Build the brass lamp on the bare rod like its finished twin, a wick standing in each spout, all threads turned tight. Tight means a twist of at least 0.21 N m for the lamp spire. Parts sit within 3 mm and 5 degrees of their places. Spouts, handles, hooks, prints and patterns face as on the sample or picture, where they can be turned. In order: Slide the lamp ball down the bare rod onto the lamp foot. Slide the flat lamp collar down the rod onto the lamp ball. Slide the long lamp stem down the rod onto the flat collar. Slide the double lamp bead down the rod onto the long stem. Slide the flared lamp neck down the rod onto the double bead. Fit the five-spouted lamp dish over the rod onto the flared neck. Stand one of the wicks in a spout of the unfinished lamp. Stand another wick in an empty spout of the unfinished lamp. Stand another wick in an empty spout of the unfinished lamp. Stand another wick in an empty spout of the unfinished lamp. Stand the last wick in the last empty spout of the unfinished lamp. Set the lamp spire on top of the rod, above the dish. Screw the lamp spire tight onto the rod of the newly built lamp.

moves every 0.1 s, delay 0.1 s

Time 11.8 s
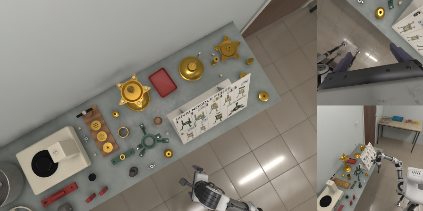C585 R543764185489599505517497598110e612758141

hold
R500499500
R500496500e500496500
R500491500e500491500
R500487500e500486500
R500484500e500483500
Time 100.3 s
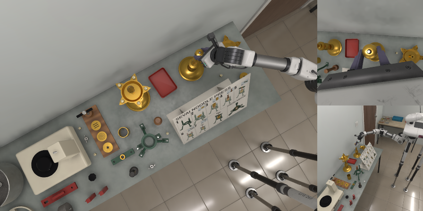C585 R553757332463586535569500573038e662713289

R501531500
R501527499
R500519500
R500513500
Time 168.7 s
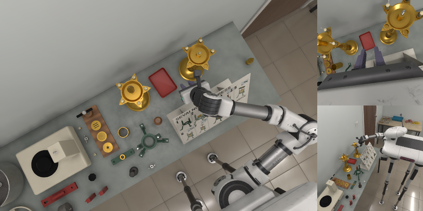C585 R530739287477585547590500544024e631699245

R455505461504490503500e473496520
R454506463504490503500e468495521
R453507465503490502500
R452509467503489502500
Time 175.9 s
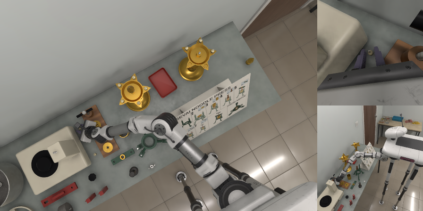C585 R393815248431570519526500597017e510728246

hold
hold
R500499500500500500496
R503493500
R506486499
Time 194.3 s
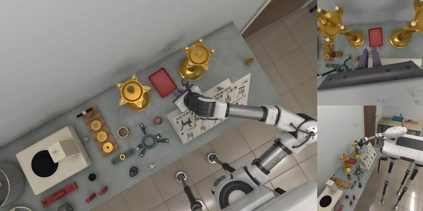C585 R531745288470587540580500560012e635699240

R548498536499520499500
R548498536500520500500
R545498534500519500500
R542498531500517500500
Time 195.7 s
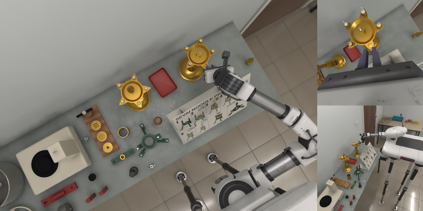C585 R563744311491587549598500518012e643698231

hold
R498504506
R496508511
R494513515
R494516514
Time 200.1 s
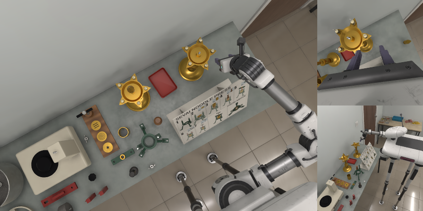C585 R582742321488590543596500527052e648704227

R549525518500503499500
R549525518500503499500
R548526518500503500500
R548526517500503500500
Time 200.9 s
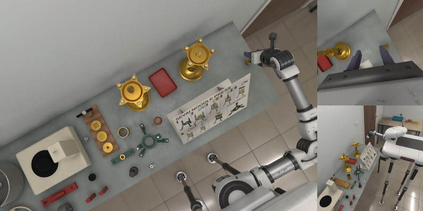C585 R622765334491590544598501519052e653721222

R532545508503502500500
R525545505504501500500
R519540503
R513531501502500500500
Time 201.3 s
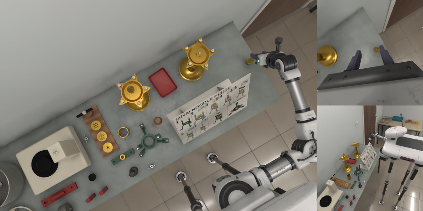C585 R634780336491588547598500518052e654729220

R509521501502501500500
R505513500
R503507500501500500500
hold
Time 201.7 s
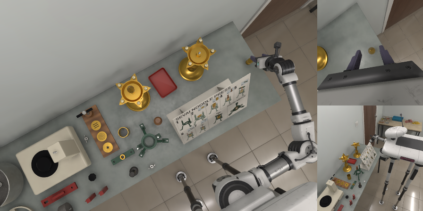C585 R638791337491587549598500518052e655736219

R501501500
hold
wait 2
R498507501
R497515501
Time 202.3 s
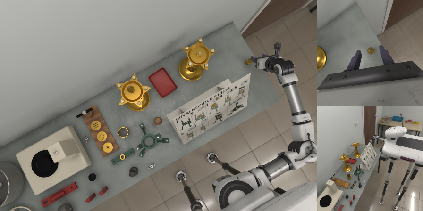C585 R638791337491587549598500518052e654736219

R496525501
R496529501
R496529503
R498525504
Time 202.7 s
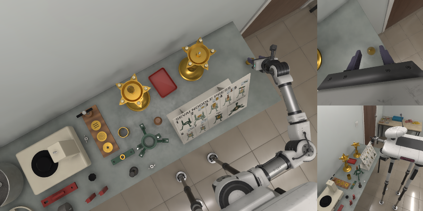C585 R637802337491587549598500518052e653742220

R498523505
R499522506
R499521505
R499518504
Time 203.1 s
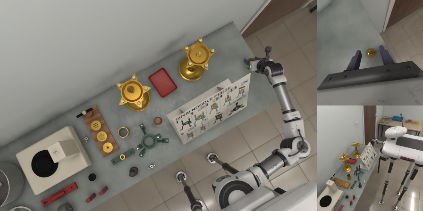C585 R636811339491587549598500518052e651746223

R499512503
R499507502
R501503501
hold
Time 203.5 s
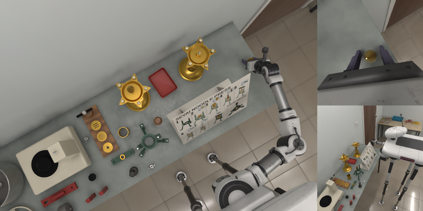C585 R636816341491587549598500518052e649748224

R500500500
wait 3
R500500500500501500466
hold
R500500500500500500500
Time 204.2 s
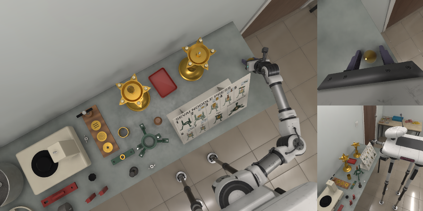C585 R636816341491587549598500518052e649748224

hold
hold
hold
R500496499
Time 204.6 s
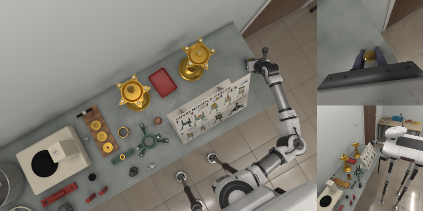C585 R636816341491587549598500518030e649748224

R501489497
R502478495
R502467493
R501459491
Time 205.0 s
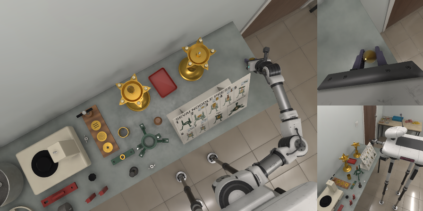C585 R636810339491587549598500518030e652744221

R502456490
R500454490499499500500
R497453492499498500500
R493451494498497499500
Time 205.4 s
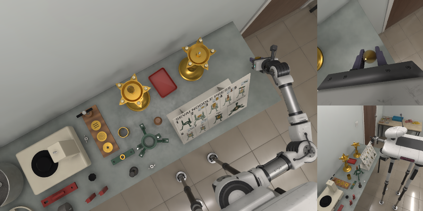C585 R636792335491587549598500518030e655734218

R490450496497496499500
R484449497497495500500
R477451497498496500500
R469456495499497500500
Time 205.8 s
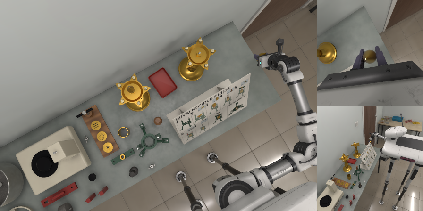C585 R631772334489589545597500524030e655723219

R462462493499498500500
R457468493
R452473493500499500500e493485509
R450476492501500501500
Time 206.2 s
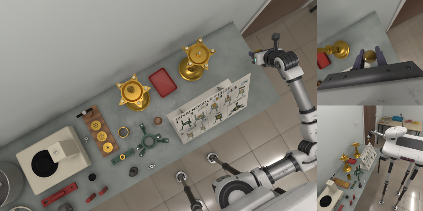C585 R617758332488589544597500526030e653715221

R451477491501500501500
R451476492
R451477492501500500500
R450477492501500501500
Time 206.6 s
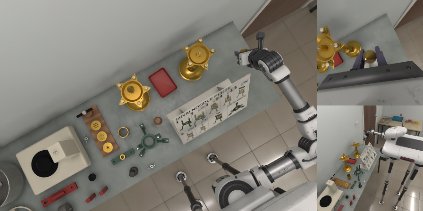C585 R594747329488588545597500525030e648707227

R450477491
R451477491
R450477492501501500500
R453485493501502501500
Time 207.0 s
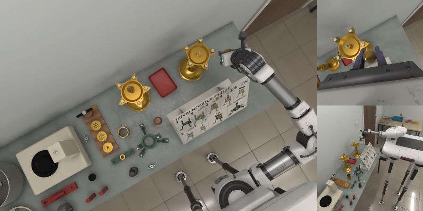C585 R574738326488588547597500525030e640699234

R457498495501503501500
R467508498501504501500
R478512500500503500500
R489509500500502500500
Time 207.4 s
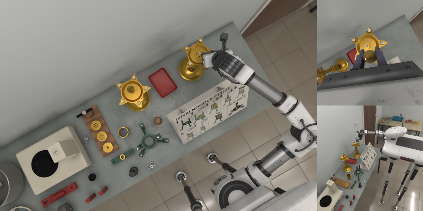C585 R558737325490587549598500520030e633696241

R494506500500502500500
R497503500
hold
hold
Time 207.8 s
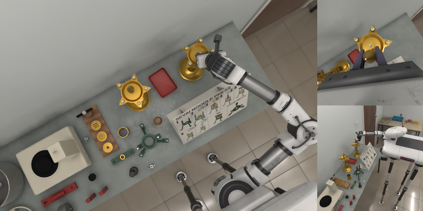C585 R555740325491587549598500518030e632696242

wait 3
R499501505
R498503511
R496505517
R496506519
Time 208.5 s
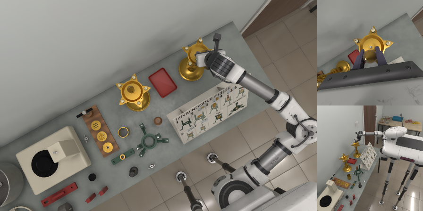C585 R555741328491587549598500518030e630697244

R496506515
R498507508
R499507502
R500506500
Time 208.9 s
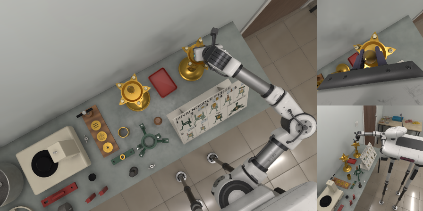C585 R554744333491587549598500518030e628699247

R501506499
R501506499
R500506500
R500505500
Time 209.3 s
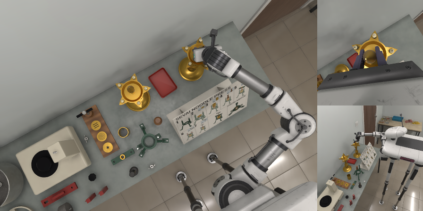C585 R554747333491587549598500518030e628700247

hold
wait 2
R501500500500500501516
hold
hold
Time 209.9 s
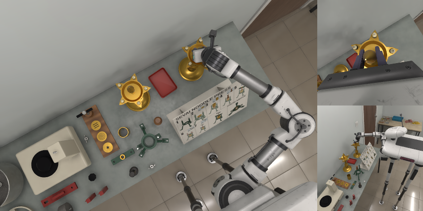C585 R554748333492587549598499518030e628700247

hold
hold
hold
R499500499498500500500
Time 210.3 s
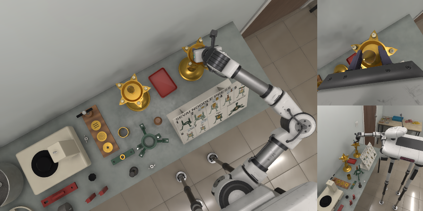C585 R554748333491586549598500518046e629700247

R499500499496500499500
R500501499494500499500
R501502498490500498500
R501502497487500497500
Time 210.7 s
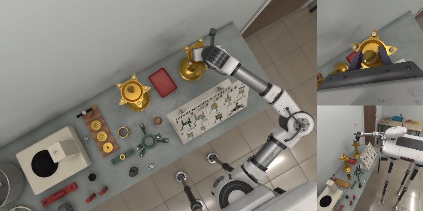C585 R554748333492591541598500518046e626700249

R500501497484500496500
R501501496483500496500
R501502496483499496500
R501502496484499497500
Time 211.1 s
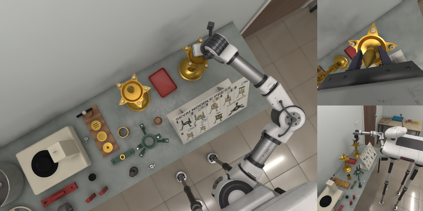C585 R554748331497598519598500518046e618700255

R501502496486500497500
R501501497489500498500
R501501498493500498500
R501501499495500498500
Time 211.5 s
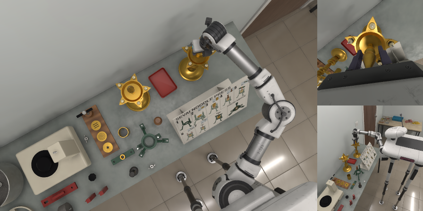C585 R554748330499600503598500518046e611700259

R501500499497500496500
R501500500498488496500
R500500500500466497500
R500500500500449499500
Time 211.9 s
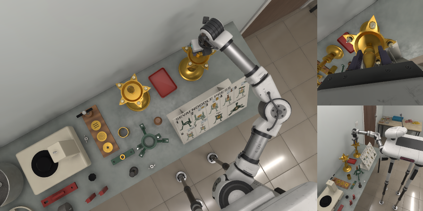C585 R555748330504600499592497538046e608701260

R500500500500444500500
R501501500499443500500
R500500500500443500500
R500500500500443500500
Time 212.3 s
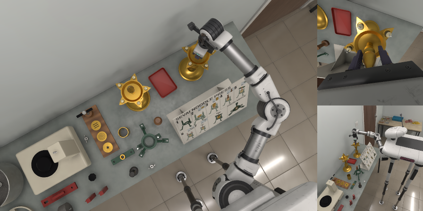C585 R555748330504600500536499593046e609703261

R500500500500443500500
R500500500500442499500
R500500500500442499500
R500500500499443500500
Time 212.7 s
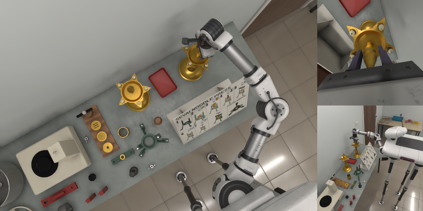C585 R555748330504600500465501594046e609705261

R500500500499443500500
R500500500500443500500
R500500500500443499500
R500500500500443499500
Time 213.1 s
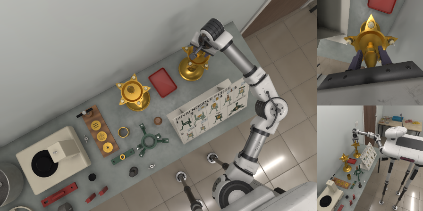C585 R555748329503600500404503529046e609708262

R500500500499443500500
R500500500499455500500
R500500500500476500500
hold
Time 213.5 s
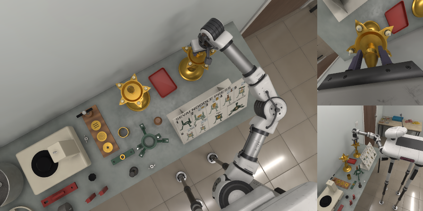C585 R555748329503600500405503469046e609709262

hold
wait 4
R499500501
R497501502500500500479
hold
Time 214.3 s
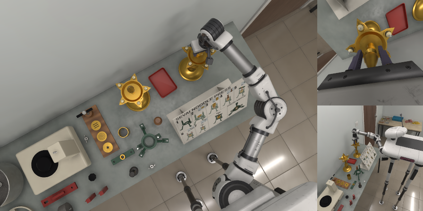C585 R555748330503600500405503468046e609709262

R499500501
hold
hold
hold
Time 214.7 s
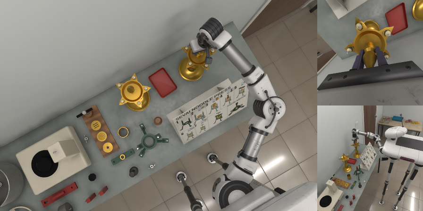C585 R554748330503600500405503468031e608709262

R500500500500504500500
R500500500500523500500
R500500500500544500490
R500500500500556500500
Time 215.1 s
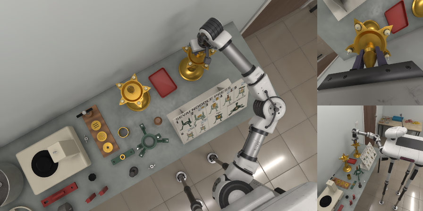C585 R554748330503600500401503489031e608708262

R500500500500558500500
R499500500501558500500
R499500500501558500500
R498500500501558500500
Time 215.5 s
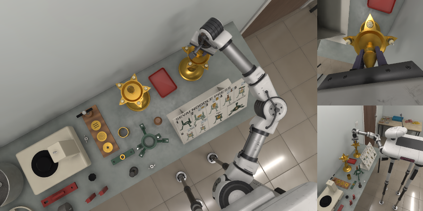C585 R555748330504600500425503566030e608706262

R498500501501558501500
R497500501501558501500
R497500502501559501500
R497500502501559500500
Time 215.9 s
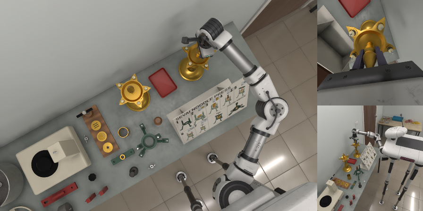C585 R555748330504600499498501600030e608704261

R497500502501558500500e498496500
R497500502502558500500
R498501502502558500500
R498501503502558500500
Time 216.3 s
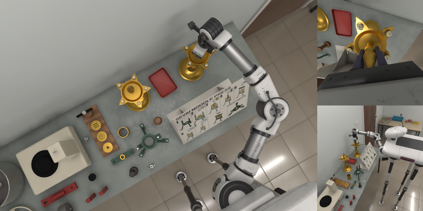C585 R554748329503600499573498568030e608702261

R498501503501558499500
R498501503501558499500
R499501502500558499500
R499501502500559499500
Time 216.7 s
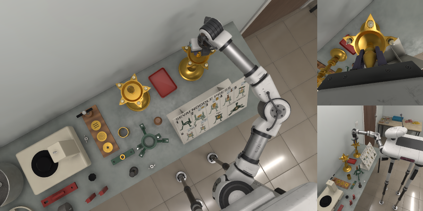C585 R554748329503600499600497492030e608699260

R499501503500559500500
R499501503501558500500
R499501503501558500500
R499501503500558500500
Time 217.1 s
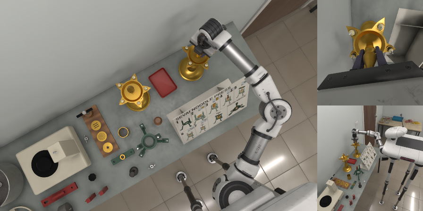C585 R554748329504600500561497421030e607695259

R499501503500558500500
R500501502500558500500
R500501502501555500500e498494498
R500501502501536500500
